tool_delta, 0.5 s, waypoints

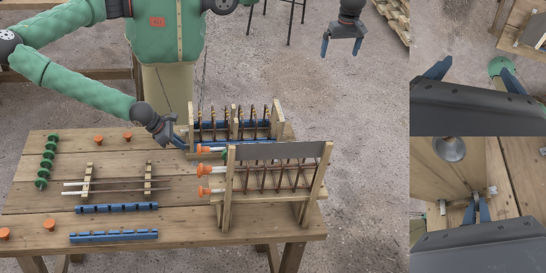R -65 1098 1146, 66 75 5, 7 0 -100, 9. L 504 825 1356, 0 100 0, -99 0 -13, 110. Base. Camera 1154, 1 68 74, 100 -2 0

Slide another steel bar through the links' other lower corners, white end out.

R505501504499501500491 L500500500 B500501500
